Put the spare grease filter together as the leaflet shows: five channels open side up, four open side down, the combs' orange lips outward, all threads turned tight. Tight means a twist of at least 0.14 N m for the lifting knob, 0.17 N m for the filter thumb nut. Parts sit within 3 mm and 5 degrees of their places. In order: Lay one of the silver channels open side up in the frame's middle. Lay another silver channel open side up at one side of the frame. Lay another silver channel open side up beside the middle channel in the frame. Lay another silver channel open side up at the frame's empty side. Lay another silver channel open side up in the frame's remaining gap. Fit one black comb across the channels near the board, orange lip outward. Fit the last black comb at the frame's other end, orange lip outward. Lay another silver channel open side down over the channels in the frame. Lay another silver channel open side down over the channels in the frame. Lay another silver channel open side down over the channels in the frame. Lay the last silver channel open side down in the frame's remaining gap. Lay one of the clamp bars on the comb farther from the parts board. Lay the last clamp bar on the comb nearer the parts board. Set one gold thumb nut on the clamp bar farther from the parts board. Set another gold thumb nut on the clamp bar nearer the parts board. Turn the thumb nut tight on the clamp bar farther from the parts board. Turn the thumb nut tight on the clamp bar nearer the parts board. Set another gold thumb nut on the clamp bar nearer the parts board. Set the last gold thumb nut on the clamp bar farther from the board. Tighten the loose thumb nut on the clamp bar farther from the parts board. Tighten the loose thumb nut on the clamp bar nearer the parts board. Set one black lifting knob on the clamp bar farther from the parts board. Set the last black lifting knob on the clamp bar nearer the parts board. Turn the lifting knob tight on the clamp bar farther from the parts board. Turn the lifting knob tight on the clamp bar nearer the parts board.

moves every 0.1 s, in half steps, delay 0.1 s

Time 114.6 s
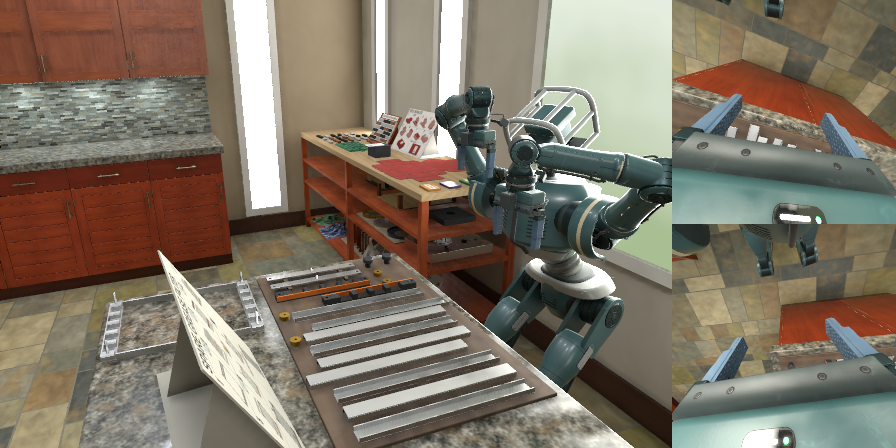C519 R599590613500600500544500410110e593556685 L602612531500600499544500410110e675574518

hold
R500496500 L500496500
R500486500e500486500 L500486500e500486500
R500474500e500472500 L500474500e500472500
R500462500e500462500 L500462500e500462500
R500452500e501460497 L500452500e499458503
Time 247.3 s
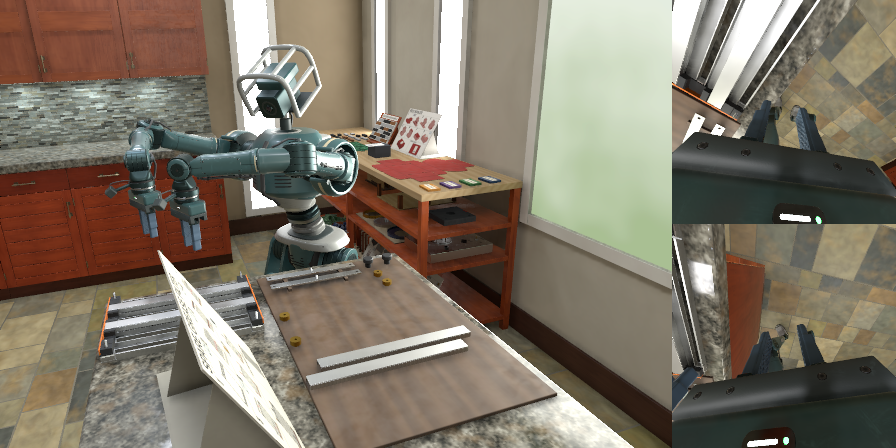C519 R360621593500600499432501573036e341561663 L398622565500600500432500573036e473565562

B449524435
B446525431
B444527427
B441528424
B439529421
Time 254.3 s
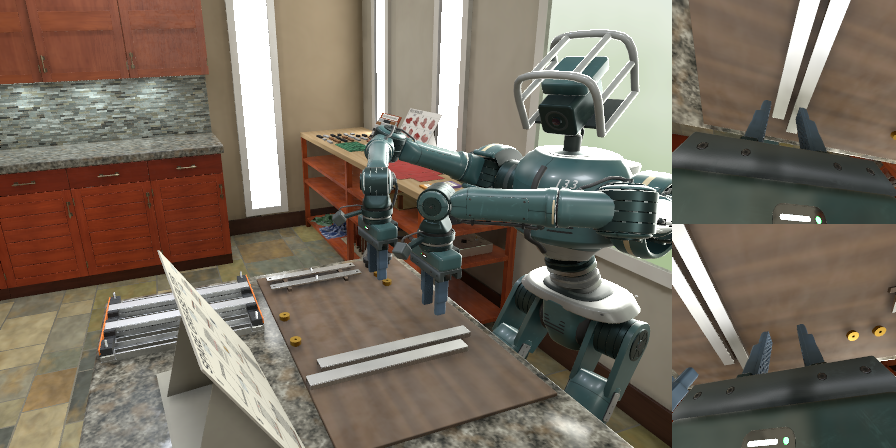C519 R519621510500600499464500593036e530561585 L543622470499600500464500593036e612565440

hold
L483510494500502500500
L461524487500504500500
L438538483
L423548478
L422556476
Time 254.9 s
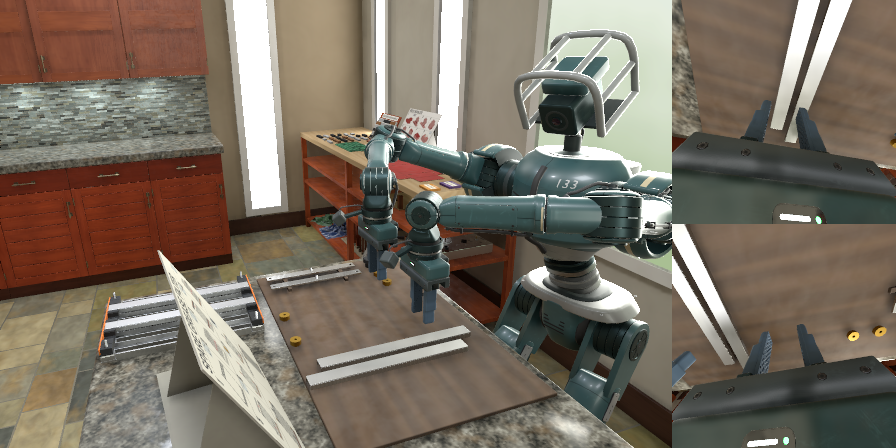C519 R519621510500600499464500593036e530561584 L535627467500600500466500594036e607568444

L432562479
L457558489
L483548496
L497528497
hold
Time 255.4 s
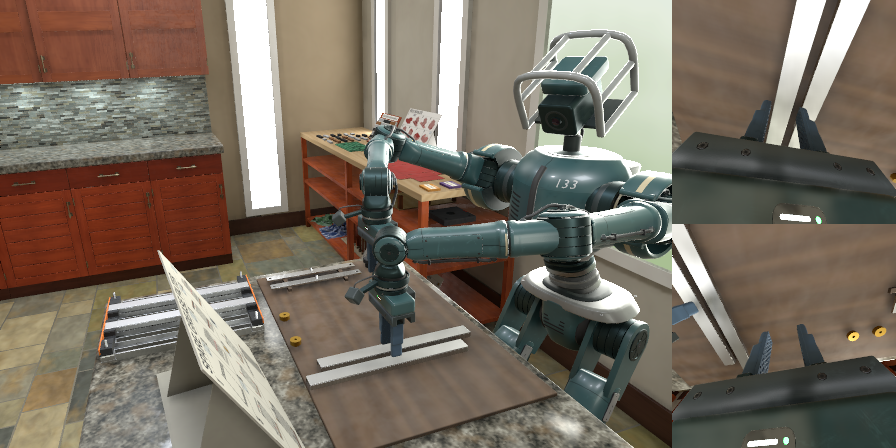C519 R519621510500600499464500593036e530561584 L522642463500600500466500594036e596580455

hold
hold
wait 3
L499500503
hold
L498500501
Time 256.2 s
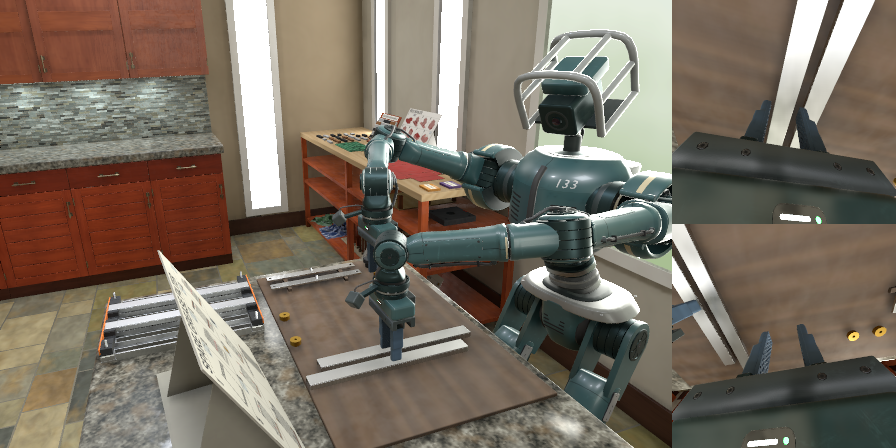C519 R519621510500600499464500593036e530561584 L521643463500600500466500594036e596580455

hold
hold
L503504501
L503506501502502499500
L502510499
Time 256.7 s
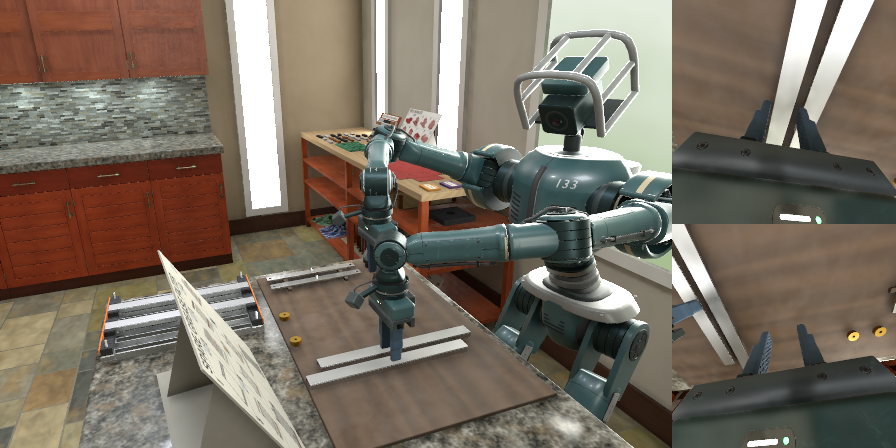C519 R519621510500600499464501593036e530561584 L522643463500600500466500594036e596581455

L500514500
L500522500
L500526500
L500522500
L500516500
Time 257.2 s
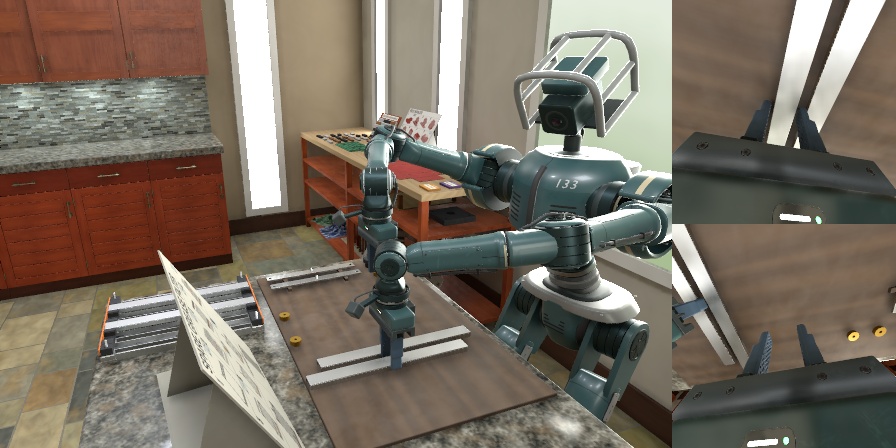C519 R519621510500600499464500593036e530561584 L522648463500600501466499594036e596583455

hold
hold
hold
R500500500500500500506 L500500500500500500464
hold
hold
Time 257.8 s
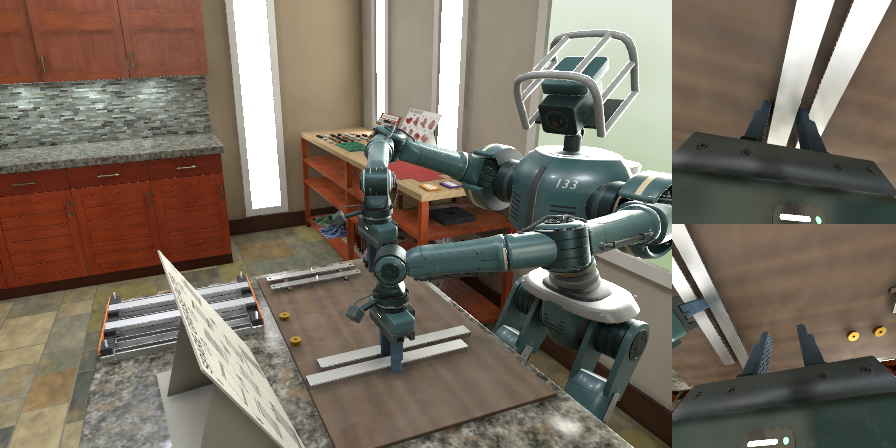C519 R519621510500600499464500593038e530561584 L522650463500600501466499594035e596584455

hold
L500492500
L500478500
L503456497
L512438493500502500500
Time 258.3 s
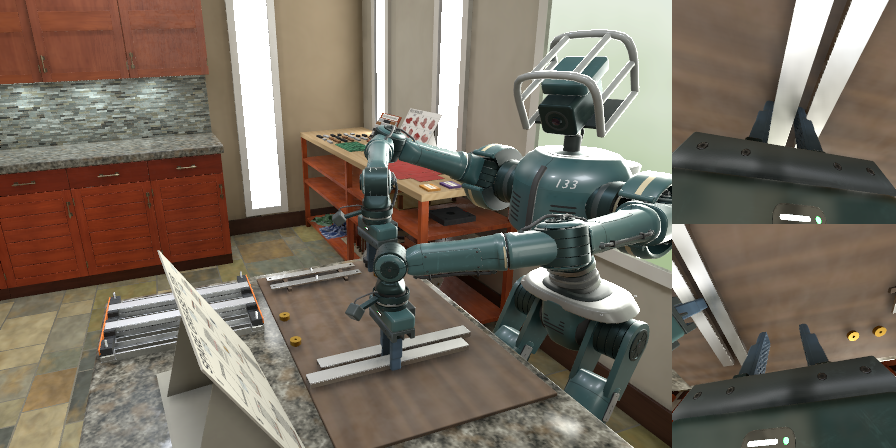C519 R519621510500600499464500593042e530561584 L522648463500600501466499594029e596583455

L531436482500508500500
L556446466500514500500
R502504489 L573456455499522498500
R506510472 L580462450499526498500
R512520448500502500500 L580468450500528500500
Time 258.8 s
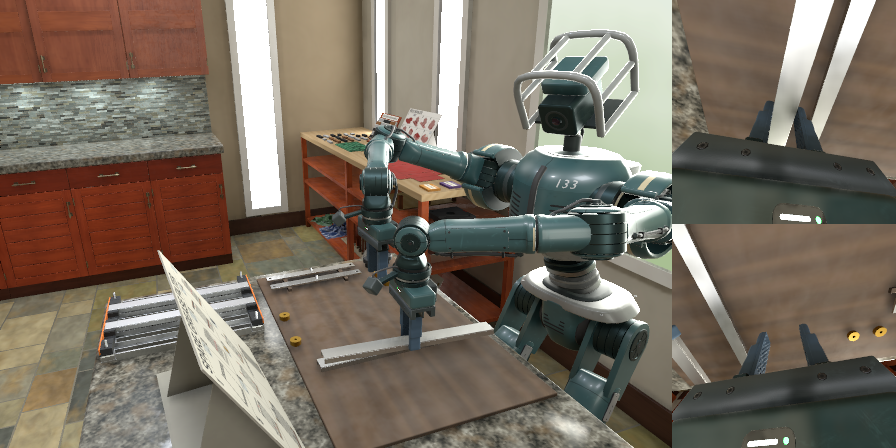C519 R519622509500600499464501593042e530561584 L532633456500600500476500597029e606574443

R516528425500504500500 L581470450502530499500
R521534410 L580470450501528497500e578478453
R522536406 L576470452499524498500
R521542410 L564474461499518498500
R518548418 L549482471500512500500
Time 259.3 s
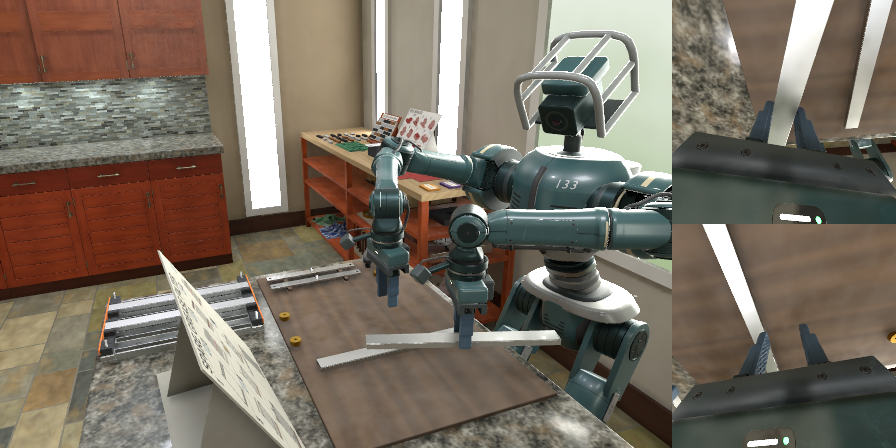C519 R523629490500600500466500594042e534566564 L554625444500600500501500600029e627568429

R513552439 L530490482
R506548470
R500536494
L498498501499502498500
hold
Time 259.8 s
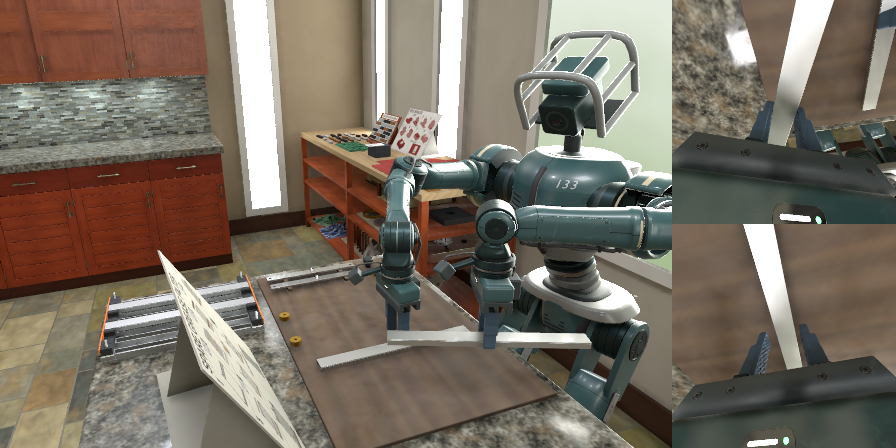C519 R526641477500600500466500594042e539575550 L561622439499600500507500600029e635568425

L500500500500500500500
R500500500 L500500500
hold
hold
R500510500500502500500
R499518498
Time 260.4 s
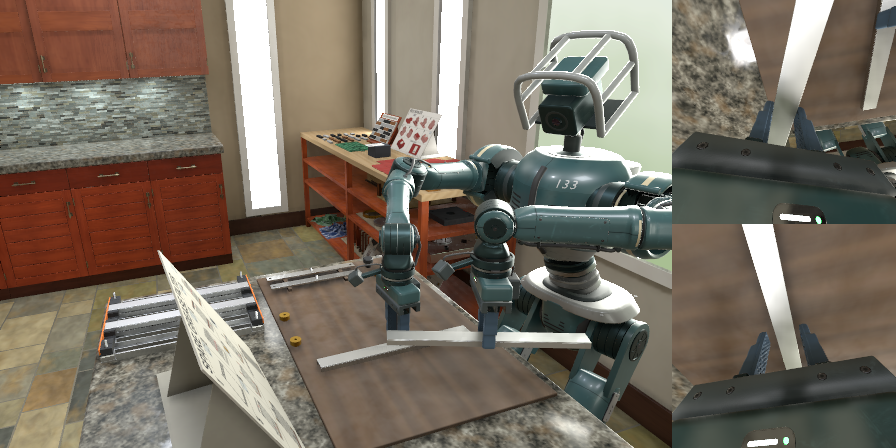C519 R526642477500600499466501594042e539575550 L561622439500600500507500600029e634568426

R499526498
R500528500
R500522500
R500514500
R500508500
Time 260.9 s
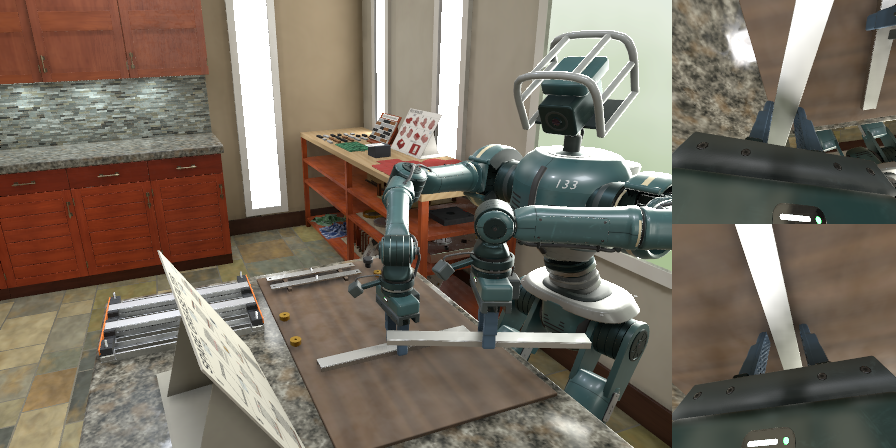C519 R526648476500600499466501594042e539579550 L561622439500600500507500600029e634568426

hold
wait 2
R500500500500500500460
R500500500500500500460
R500500500500500500462
hold
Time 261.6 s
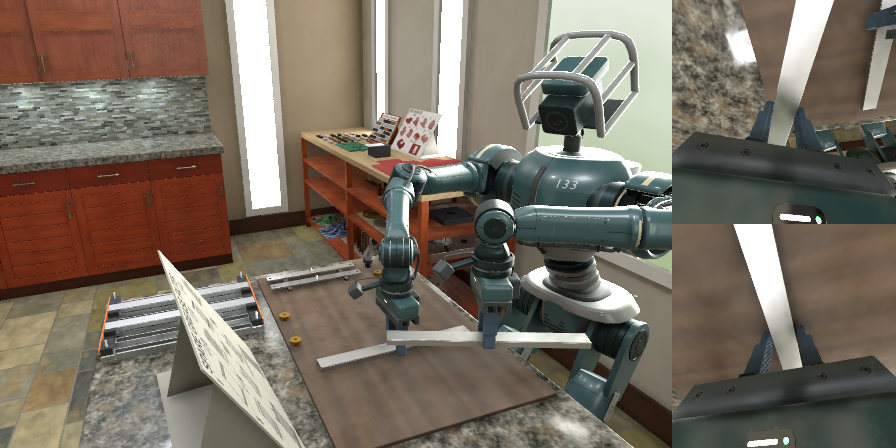C519 R526648477500600499466501594029e539579550 L561622439500600500507500600029e634568426

hold
hold
R500492500
R500476500
R500456504500502500500
R498438511500506500500
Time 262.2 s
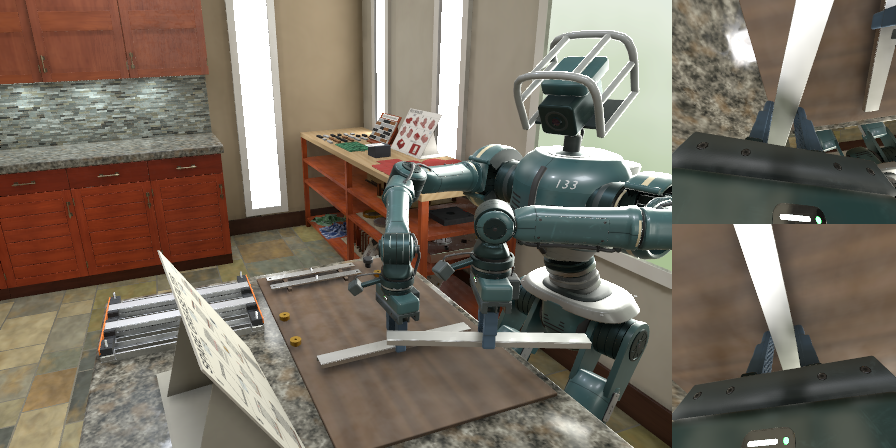C519 R526645477500600499467501594029e539578550 L561622439500600500507500600029e634568426

R494434528500520500500
R490442551502538499500
R488456564502552499500e480452561 L495498508500506500500
R488466564500558500500 L486498525500514500500
R489470562500558500500 L476500543500526500500
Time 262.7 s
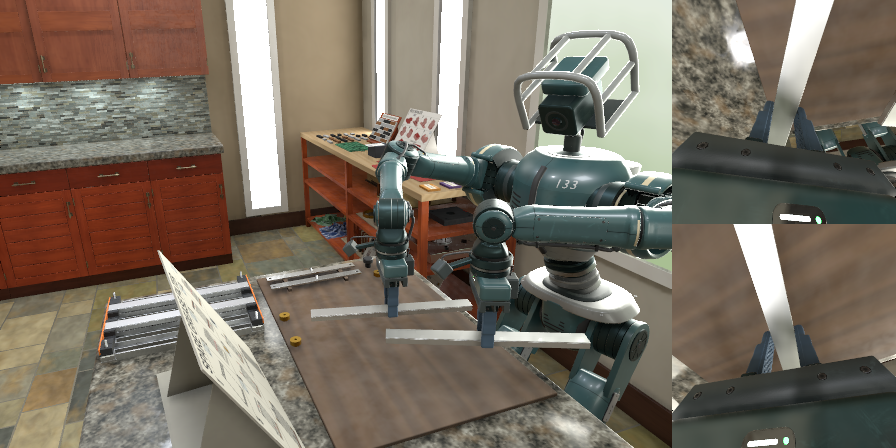C519 R524631488500600500497500600029e535567560 L560622441500600500510500599029e634568426

R489472562502556499500 L463500561500538500500
R490472564502556499500 L457500572501546502500
R488472564500554500500 L456500575501548502500
R489472560500544500500 L462500564500540500500
R493478548502530499500 L472500549502530499500
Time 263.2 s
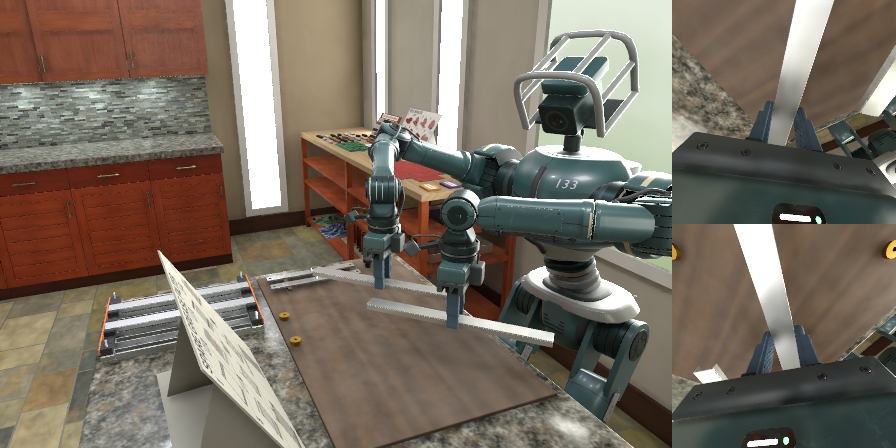C519 R521623505500600499547501588029e532559577 L550622458500600500546500589029e622568432

R496486529502516499500 L484500530503518501500
R498494511 L494500511501508502500
R499498503500502500500 L498498501
hold
hold
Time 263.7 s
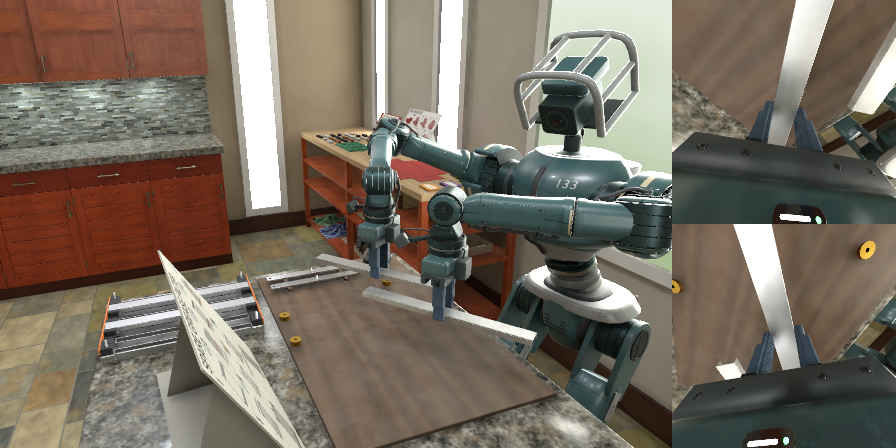C519 R520621510500600500557500582029e532556584 L546622463499600501556500583029e616568435

B499499497
B497495488
B494489476
B491484463
B489479452
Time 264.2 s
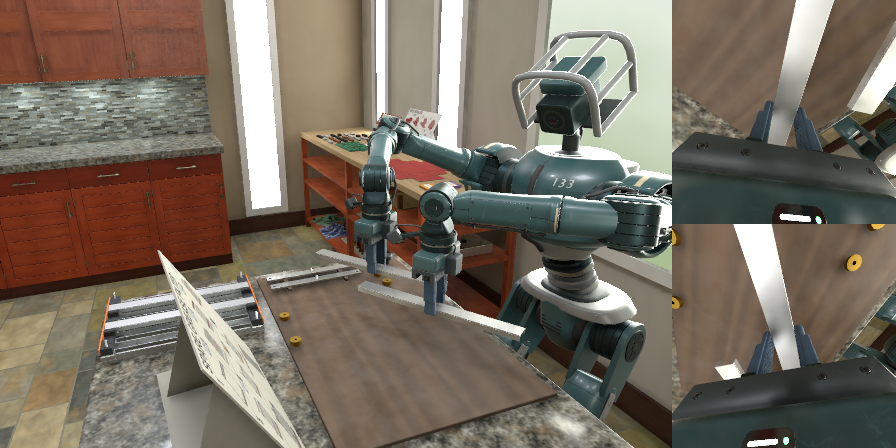C519 R518621520500600500561500580029e533556590 L542622471499600501560500580029e613568439

B486476442
B484473434
B482470428
B481468425
B480468423
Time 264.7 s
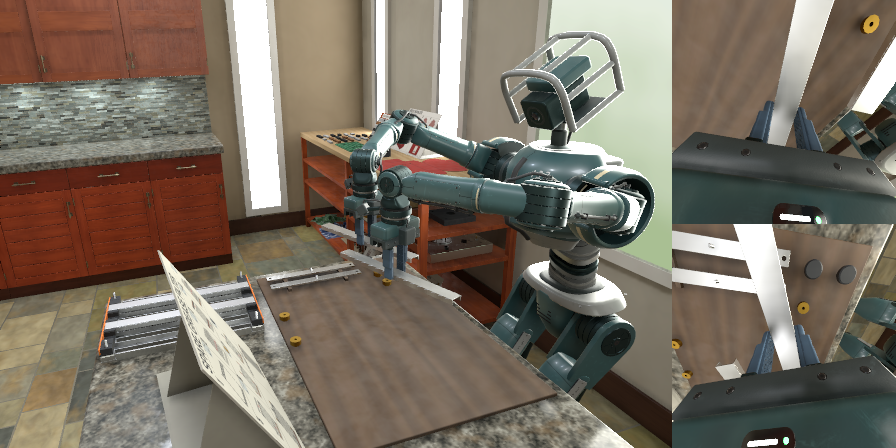C519 R515621567500600500578500563029e545556629 L527622514500600501577500564029e589568464

B481468423
B482470427
B483472432
B484475439
B487478448
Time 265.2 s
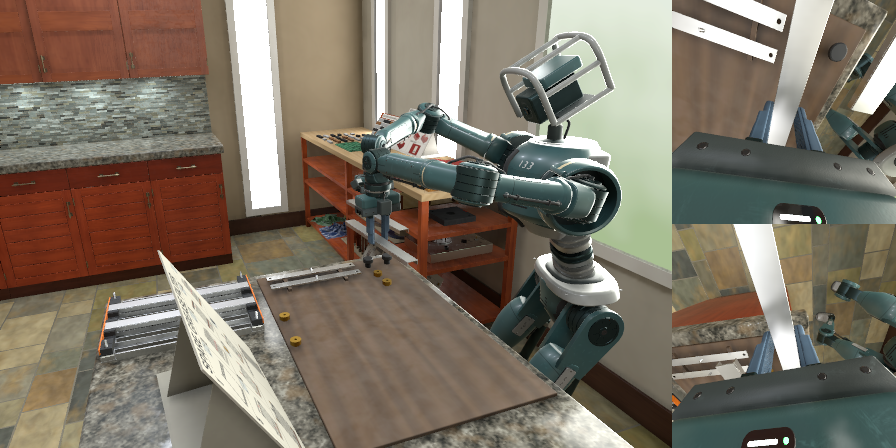C519 R525621620500600500592500540029e572556672 L522622566500600501592500540029e568568502

B490482458
B493487470
B496493483
B501497492
B509495488
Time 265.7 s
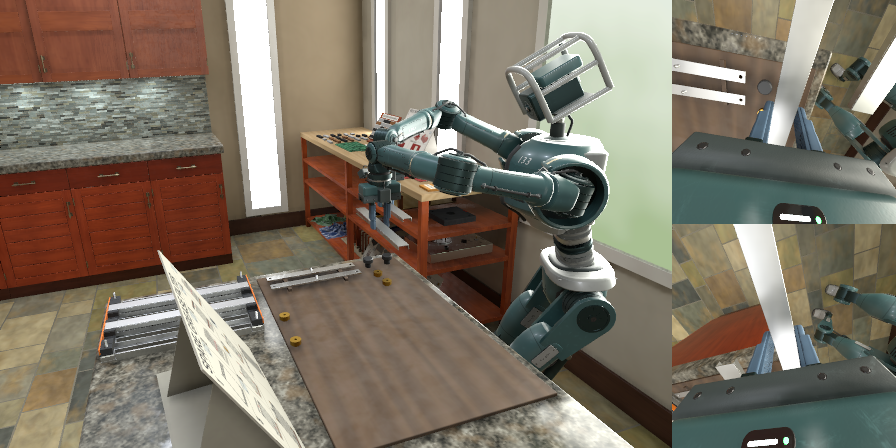C519 R535621642500600500596500528029e590556691 L525622589500600501596500529029e563568523

B521488474
B532480458
B541474445
B547469435
B551466430
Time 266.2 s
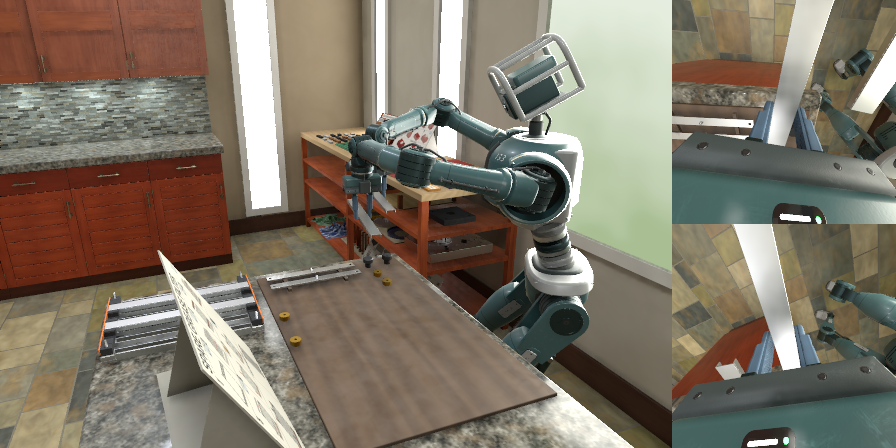C519 R529621670500600500599500515029e590556707 L512622618500600501599500516029e543568543

L501500502 B552466429
B549467432
B545470438
B538475447
B529482460
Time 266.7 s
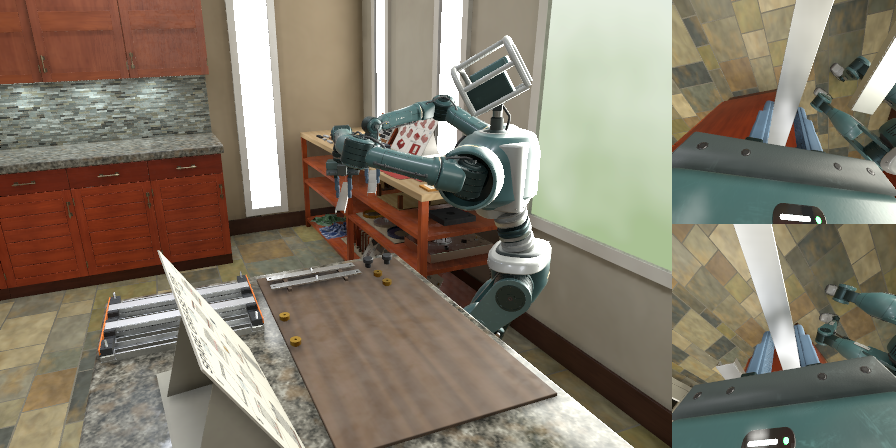C519 R529621721500600500599500490029e598556743 L500622675500600501600500490029e511568596

B518489475
hold
B503499503
B506497511
B513493516
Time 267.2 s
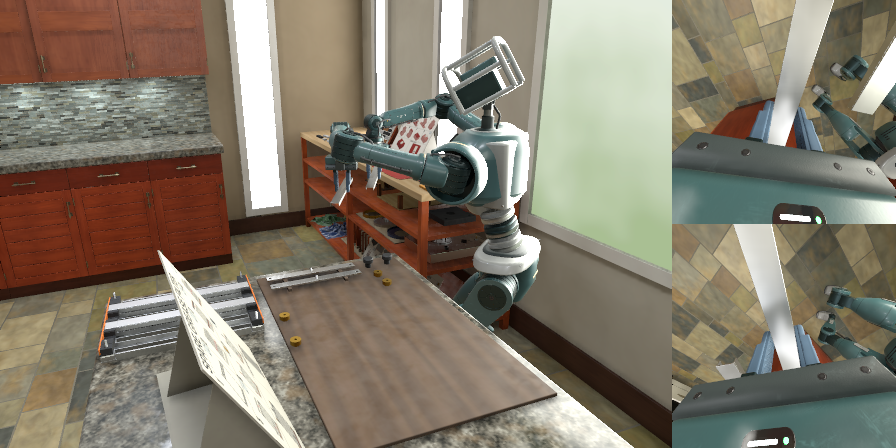C519 R530621733500600500599500485029e602556754 L498622689500600501599500485029e504568614

B519490521
B524488528
B529486534
B533483540
B538481545
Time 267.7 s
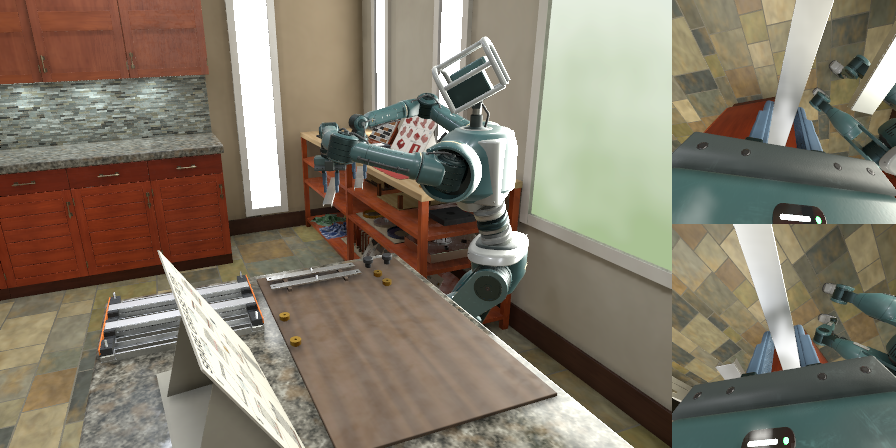C519 R514621735500600500600500495029e586556762 L487622688500600501600500495029e501568614

B542480551
B546478555
B550476560
B553475564
B556474568
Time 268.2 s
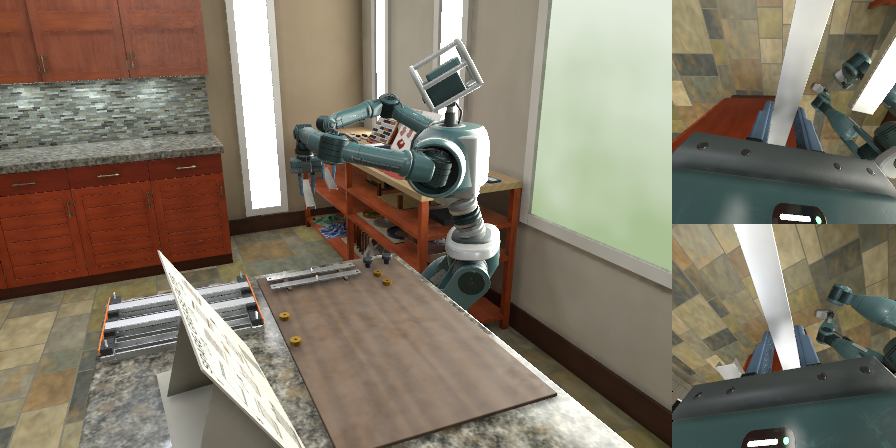C519 R481621734500600500599500515029e548556775 L465622683500600501599500516029e493568613

B559473571
B562471574
B564471576
B565470578
B567470580
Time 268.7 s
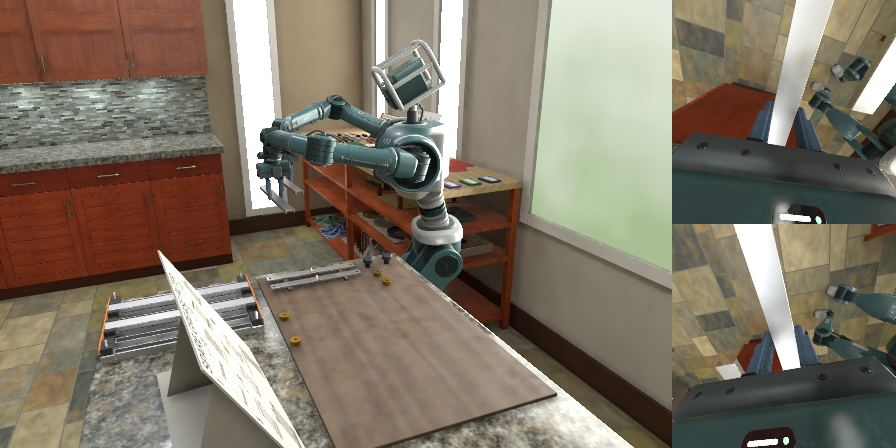C519 R440621723500600500591500541029e494556779 L438622668500600501591500542029e484568609

B568470581
B568470581
B567469581
B567469580
B566470579
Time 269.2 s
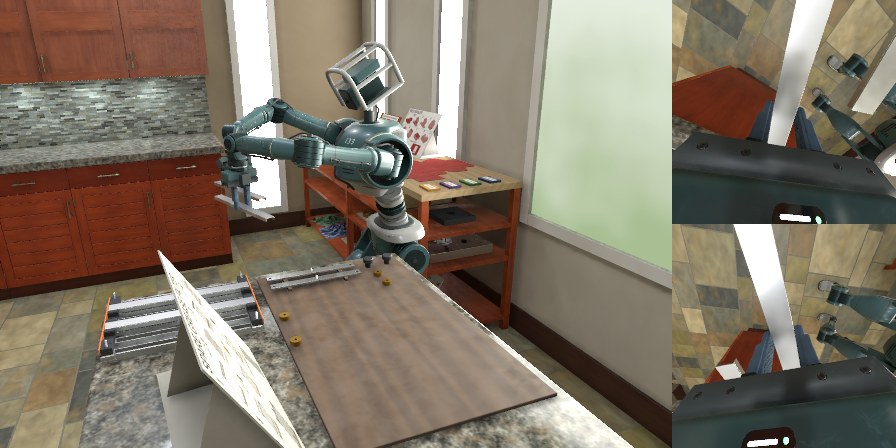C519 R399621697500600500574500567029e434556767 L413622644499600501574500567029e476568602

B565471578
B563471576
B561472573
B559473570
B556474567
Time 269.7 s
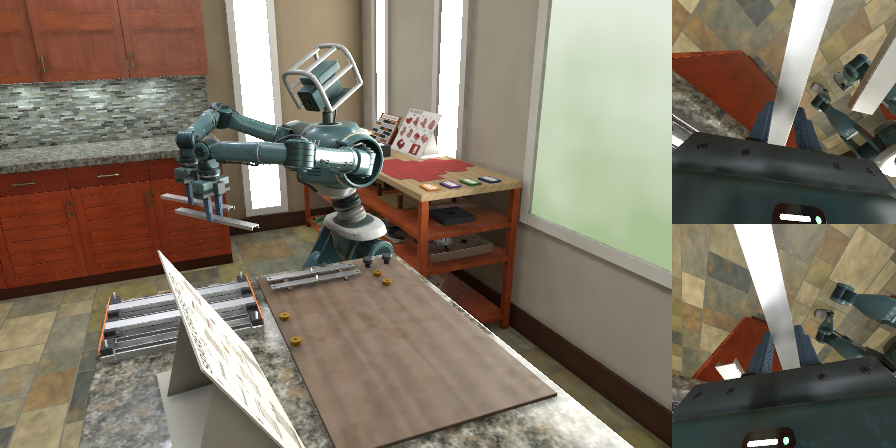C519 R369621663500600500553500585029e383556740 L398622616499600501552500585029e470568593

B552475563
B548477559
B544478554
B541480549
B536482544
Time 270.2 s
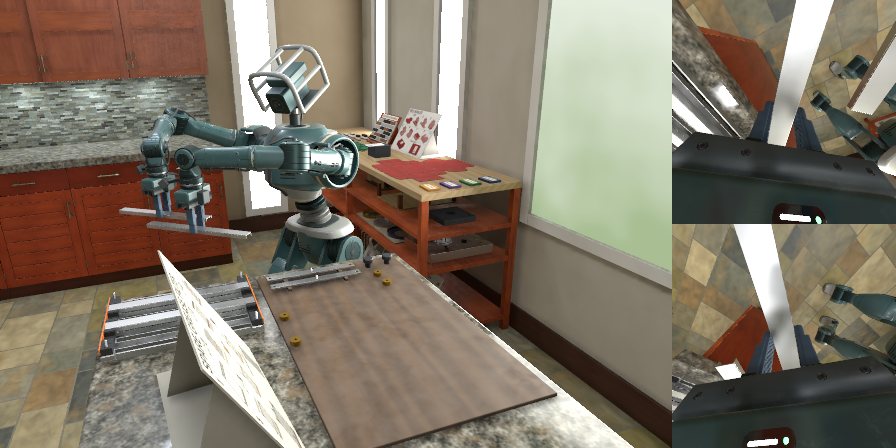C519 R354621631500600500532500595029e349556708 L392622592499600501532500595029e467568585

B532484539
B527487533
B521489526
B516491520
B511494514
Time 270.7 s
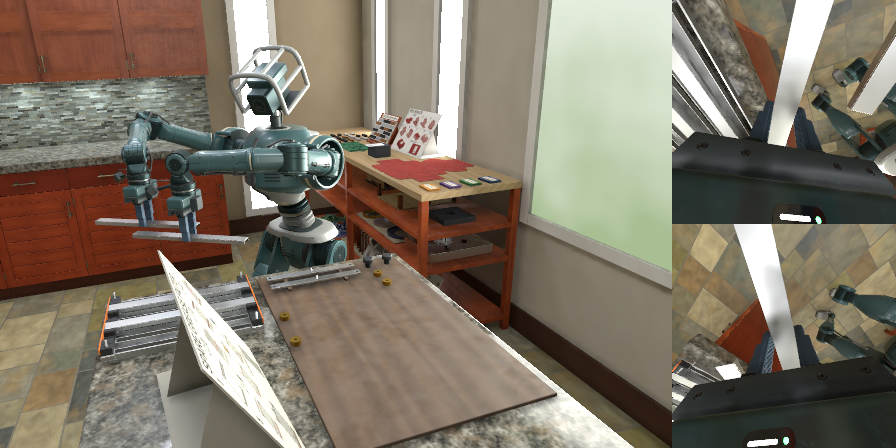C519 R348621611500600500520500598029e332556685 L391622578499600501520500598029e467568580

B507497508
hold
hold
hold
B502499503
